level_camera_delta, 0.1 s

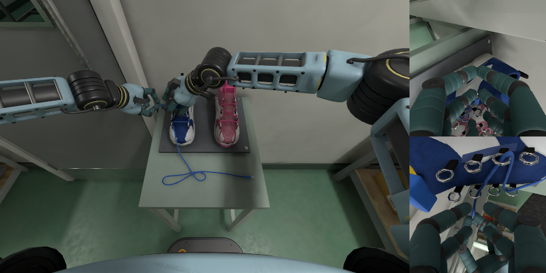R -110 400 400, -61 75 26, -2 31 -95, 14, tips 18 -15 131, 19 15 131, -19 15 131, -19 -15 131. L -179 418 421, 31 74 60, 17 -66 73, 0, tips 19 6 131, 19 -7 130, -19 -8 131, -19 8 132. Base. Head 0 55. Camera 1371, 0 83 56, 100 0 0

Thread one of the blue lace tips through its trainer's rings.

R501498503487501495501t500499500i500501500m500500500r500500500 L497479495511493520500t500498499i500503499m500506498r500494497 B500500500
